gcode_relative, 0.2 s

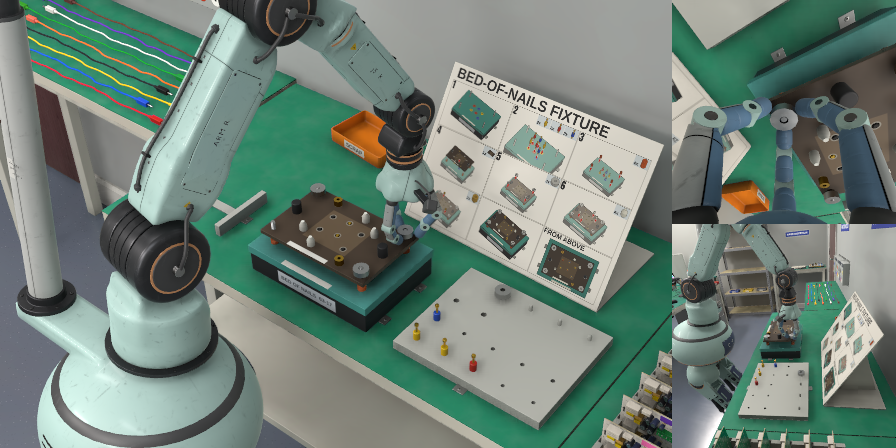R 420 -96 908, 0 0 -100, -56 83 0, 28, tips 0 -23 146, 18 11 147, -19 11 146. Base. Camera -673 -949 2081, 56 52 -64, 65 -76 -5

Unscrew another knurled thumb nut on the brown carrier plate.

G91 G1 X0.0 Y0.4 Z0.1 A0.0 B0.0 C-25.9 S28.7
